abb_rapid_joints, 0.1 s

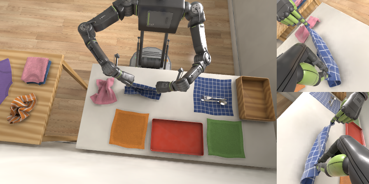R joints 90 49 -89 90 117 -64 -48, 499 -161 133, 0 1 -100, 12 99 1, 0, tips 14 39 125, 17 51 126, 6 45 63, -10 43 55, -22 41 51. L joints 65 21 -47 74 87 -91 -53, 523 61 113, 0 1 -100, 12 99 1, 0, tips 11 -40 125, 17 -51 126, 6 -45 63, -10 -43 56, -22 -42 51. Torso joints 369. Base. Camera 869 -60 1125, -29 -3 -96, -10 99 0
T_ROB_R: MoveAbsJ [89.7,48.6,-89.1,89.6,116.8,-63.9,-48.3], vmax, fine, tool0;
T_ROB_R: g_MoveTo 0.0;
T_ROB_R: Set_thumb [14.5,39.4,125.4];
T_ROB_R: Set_index [16.6,51.2,125.6];
T_ROB_R: Set_middle [6.1,44.9,62.9];
T_ROB_R: Set_ring [-9.8,43.3,55.5];
T_ROB_R: Set_little [-22.0,41.5,50.5];
T_ROB_L: MoveAbsJ [65.0,20.6,-47.5,73.9,86.9,-91.0,-53.0], vmax, fine, tool0;
T_ROB_L: g_MoveTo 0.0;
T_ROB_L: Set_thumb [11.4,-39.8,124.5];
T_ROB_L: Set_index [17.1,-51.0,125.6];
T_ROB_L: Set_middle [6.1,-44.6,62.8];
T_ROB_L: Set_ring [-9.9,-43.2,56.0];
T_ROB_L: Set_little [-21.9,-41.7,51.0];
Set_torso [368.5];
Set_base [0.0,0.0,0.0];

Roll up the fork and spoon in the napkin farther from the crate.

T_ROB_R: MoveAbsJ [89.2,46.5,-88.3,84.8,117.3,-65.4,-50.8], vmax, fine, tool0;
T_ROB_R: Set_thumb [19.8,75.7,107.6];
T_ROB_R: Set_index [23.9,17.7,106.7];
T_ROB_R: Set_middle [6.1,44.9,62.7];
T_ROB_R: Set_ring [-9.9,43.6,55.3];
T_ROB_R: Set_little [-21.4,41.1,51.3];
T_ROB_L: MoveAbsJ [66.4,18.8,-47.7,69.3,86.4,-91.0,-55.4], vmax, fine, tool0;
T_ROB_L: Set_thumb [19.5,-74.0,107.5];
T_ROB_L: Set_index [23.1,-18.9,107.7];
T_ROB_L: Set_middle [6.1,-44.7,62.7];
T_ROB_L: Set_ring [-10.0,-43.5,55.9];
T_ROB_L: Set_little [-21.5,-41.7,50.9];
Set_base [-0.1,0.0,0.0];
